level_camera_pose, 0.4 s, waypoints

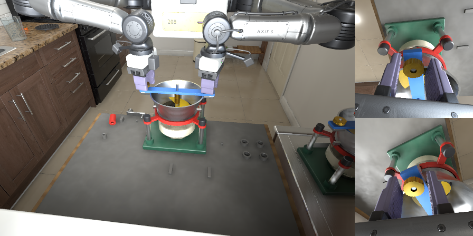R -103 325 609, 0 100 1, 37 -1 93, 37. L 100 324 586, 0 100 0, -39 0 -92, 37. Base. Camera 549, 0 61 79, 100 0 0
R474581402500600501537499593037 L525581397500600500461500408037 B500500500

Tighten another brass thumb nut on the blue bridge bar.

R474581402500600501537499593001 L525581397500600500461500408000
